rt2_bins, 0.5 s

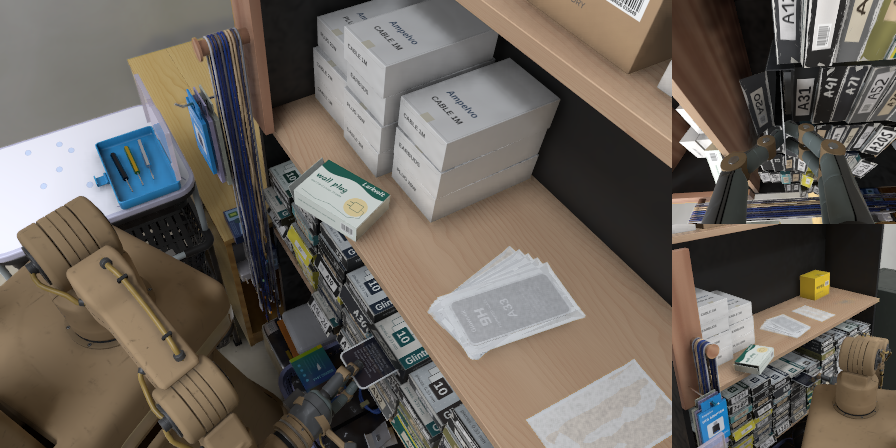R 216 -302 200, 98 -20 -2, -2 1 -100, 0, tips 0 -5 121, 10 5 122, -10 6 123. Camera -132 -469 1029, 54 32 -78, 51 -86 0

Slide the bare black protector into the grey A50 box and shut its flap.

0 153 114 126 128 128 128 255 128 128 128 128 128 128 128 128 128
